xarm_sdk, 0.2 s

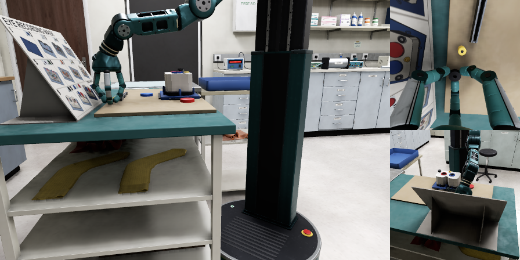R 503 -369 891, 0 0 -100, -35 94 0, 24, tips 0 -21 152, 17 10 152, -17 10 152. Base. Camera 1046 402 1014, -77 -58 -26, -60 80 -1
arm.set_servo_cartesian([503.3, -369.5, 890.7, 179.8, 0.0, -159.4])
arm.set_gripper_position(135)
arm.move_thumb(0.0, -20.6, 152.2)
arm.move_index(16.9, 9.8, 152.0)
arm.move_middle(-17.4, 10.0, 151.9)
base.move(0.0, 0.0, 0.0)

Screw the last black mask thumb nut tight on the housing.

arm.set_servo_cartesian([503.3, -369.6, 890.3, 179.7, 0.0, -159.4])
arm.set_gripper_position(28)
arm.move_thumb(0.0, -10.6, 147.2)
arm.move_index(3.9, 2.8, 145.0)
arm.move_middle(-4.4, 3.0, 144.9)
base.move(0.1, 0.0, 0.0)
